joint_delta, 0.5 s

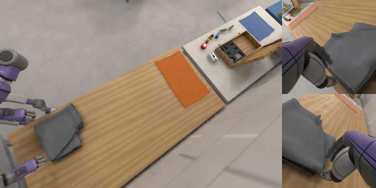R joints 48 69 -21 101 84 -63 -20, 492 -343 958, 0 1 -100, 81 58 1, 30, tips 15 24 124, 21 70 125, 4 69 126, -12 70 121. L joints 111 1 -95 115 53 -106 127, 385 -111 990, 3 -8 -100, -97 -24 -1, 31, tips 15 -24 124, 21 -69 125, 4 -69 125, -12 -70 122. Torso joints 454. Base. Camera 976 -182 1868, 10 32 -94, 99 5 12

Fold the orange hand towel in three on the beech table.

R563468483469479457505499t500500500i500500500m500501500r500500500 L579680470601528601389501t500500500i500500500m500500500r499500500 T499 B500500500
